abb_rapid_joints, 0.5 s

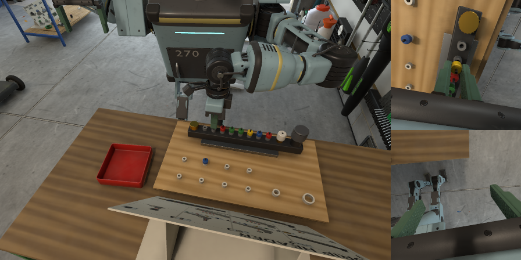R joints 42 112 29 129 -43 107 -131, 253 -350 324, 0 0 -100, 0 -100 0, 110. L joints 118 26 -86 112 92 -93 -12, 426 64 102, 1 0 -100, -99 14 -1, 17. Torso joints 409. Base. Camera 942 42 629, -67 -5 -74, -7 100 -1
T_ROB_R: MoveAbsJ [42.2,111.9,29.2,129.0,-42.6,107.2,-130.5], vmax, fine, tool0;
T_ROB_R: g_MoveTo 110.0;
T_ROB_L: MoveAbsJ [117.9,25.7,-86.5,112.0,92.4,-93.1,-11.5], vmax, fine, tool0;
T_ROB_L: g_MoveTo 16.6;
Set_torso [408.5];
Set_base [0.0,0.0,0.0];

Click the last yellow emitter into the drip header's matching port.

T_ROB_L: MoveAbsJ [117.5,25.9,-86.7,112.5,92.1,-93.0,-11.3], vmax, fine, tool0;
T_ROB_L: g_MoveTo 0.0;
Set_base [0.0,0.1,0.0];
